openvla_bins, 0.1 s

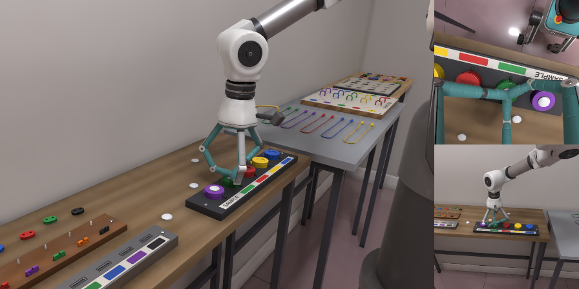R 31 93 796, -7 93 36, -77 18 -61, 0, tips 0 -3 163, 4 3 164, -5 3 163. Base. Camera 374, 6 -93 -35

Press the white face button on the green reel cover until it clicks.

128 123 126 128 128 128 0 128 114 135 142 136 135 114 136 135 128 128 128
